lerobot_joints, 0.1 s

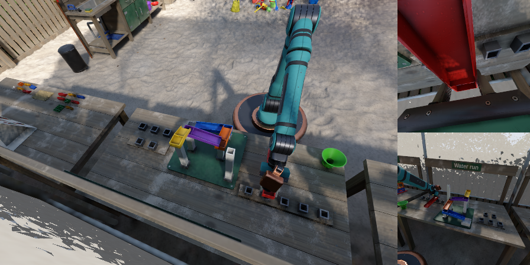R joints -6 4 118 -5 18 7, 781 76 78, 65 5 -76, -7 100 0, 50. Camera 1101 -25 893, -50 -31 -81, -40 91 -11
{"j1.pos": -6.5, "j2.pos": 3.9, "j3.pos": 117.6, "j4.pos": -5.4, "j5.pos": 17.7, "j6.pos": 7.2, "grip.pos": 45}

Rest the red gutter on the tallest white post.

{"j1.pos": -4.3, "j2.pos": 1.4, "j3.pos": 114.0, "j4.pos": 12.2, "j5.pos": 25.0, "j6.pos": -17.3, "grip.pos": 34}
